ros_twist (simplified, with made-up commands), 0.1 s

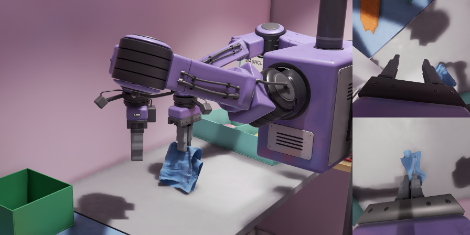R 435 46 125, 0 0 -100, 0 100 0, 9. L 401 278 182, 0 0 -100, 71 -70 0, 61. Base. Camera -424 1126 625, 61 -74 -29, -77 -64 2

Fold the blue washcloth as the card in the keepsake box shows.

right_twist: {linear: {x: 0.032, y: -0.056, z: 0.074}, angular: {x: 0.00, y: 0.00, z: 0.00}}
right_gripper: {position: 0.005}
left_twist: {linear: {x: 0.000, y: 0.000, z: 0.000}, angular: {x: 0.00, y: 0.00, z: 0.00}}
left_gripper: {position: 0.061}
cmd_vel: {linear: {x: 0.000, y: 0.000}, angular: {z: 0.00}}
